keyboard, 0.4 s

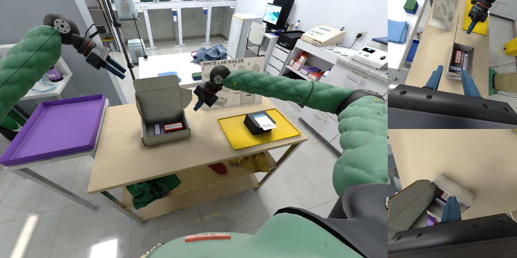R 14 480 588, -47 88 4, 73 42 -53, 0. L -308 289 591, 60 79 15, 24 0 -97, 45. Base. Head -14 47. Camera 1444, 0 74 68, 100 0 0

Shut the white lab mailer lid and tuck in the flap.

R> d24 f13 w70 i8 q20 j14 L> d40 f54 w11 q1
